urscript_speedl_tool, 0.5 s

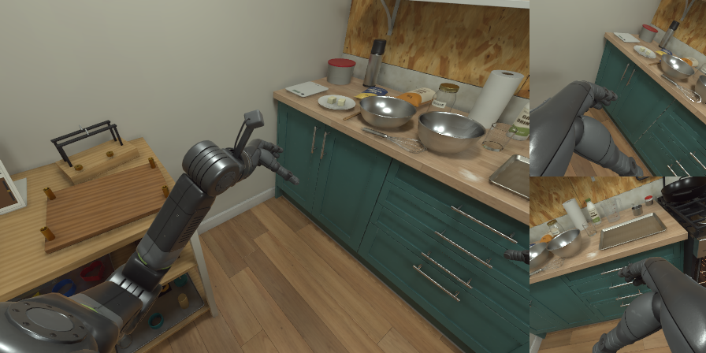R 451 349 253, -22 58 79, 96 0 27, 96, tips 15 -12 123, 21 106 124, 4 106 125, -13 107 122, -28 104 102. L 47 348 480, 79 57 22, 27 0 -96, 96, tips 15 12 123, 21 -106 124, 4 -106 125, -13 -107 122, -28 -104 102. Base. Head 30 38. Camera 1134, 0 62 78, 100 0 0

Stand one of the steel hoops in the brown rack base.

speedl(in_tool([0.000, 0.000, -0.001, 0.00, 0.00, 0.00]), a=5) # right
rq_move(0) # right
set_thumb([0.000, 0.000, 0.000]) # right
set_index([0.000, 0.000, 0.000]) # right
set_middle([0.000, 0.000, 0.000]) # right
set_ring([0.000, 0.000, 0.000]) # right
set_little([0.000, 0.000, 0.000]) # right
speedl(in_tool([0.000, 0.001, 0.000, 0.00, 0.00, 0.00]), a=5) # left
rq_move(0) # left
set_thumb([0.000, 0.000, 0.000]) # left
set_index([0.000, 0.000, 0.000]) # left
set_middle([0.000, 0.000, 0.000]) # left
set_ring([0.000, 0.000, 0.000]) # left
set_little([0.000, 0.000, 0.000]) # left
set_base([0.015, 0.253, 0.149])
set_head([0.00, 0.00])
